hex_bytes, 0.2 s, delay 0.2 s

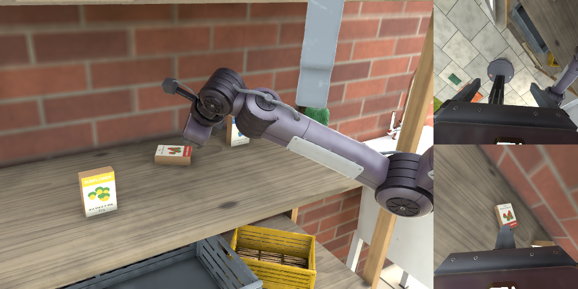R -55 353 786, -35 71 61, 23 -57 79, 0. L 86 76 316, 0 100 0, 26 0 96, 110. Camera 450, 2 43 90, 100 -4 0

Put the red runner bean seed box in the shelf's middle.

7819008AE9E87FB7EEA2E800800800800800800000
